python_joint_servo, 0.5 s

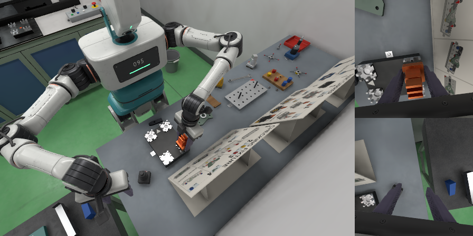R joints 98 51 -84 85 -86 103 -126, 510 -319 1000, 0 0 -100, -33 -94 0, 66. L joints 103 19 -106 95 -76 68 -18, 449 5 901, 0 -17 -99, 100 0 0, 51. Torso joints 333. Base. Camera 720 -208 1630, -46 31 -83, 59 80 -2
right.servo_j([1.718, 0.886, -1.466, 1.479, -1.498, 1.800, -2.199])
right.gripper.move(0.066)
left.servo_j([1.789, 0.332, -1.847, 1.655, -1.325, 1.192, -0.313])
left.gripper.move(0.051)
torso.move(0.333)
base.move(0.000, 0.000, 0.000)

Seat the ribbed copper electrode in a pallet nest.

right.servo_j([1.718, 0.888, -1.465, 1.482, -1.498, 1.800, -2.197])
left.servo_j([1.778, 0.334, -1.856, 1.666, -1.346, 1.172, -0.296])
left.gripper.move(0.040)
